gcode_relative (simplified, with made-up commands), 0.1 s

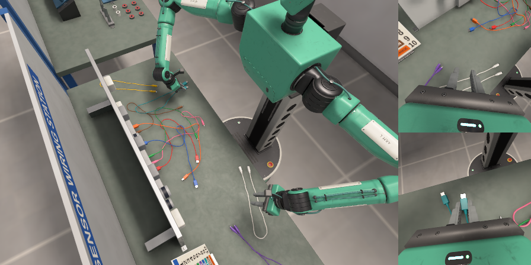R 342 -345 54, -57 4 -82, 8 100 0, 16. L 396 416 184, 36 -45 -81, -78 -63 0, 28. Base. Camera 753 497 1216, -26 -40 -88, -87 49 3

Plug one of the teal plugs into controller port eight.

T1 G91 G1 X5.4 Y2.7 Z0.3 A-0.1 B0.0 C-7.8 S0.0
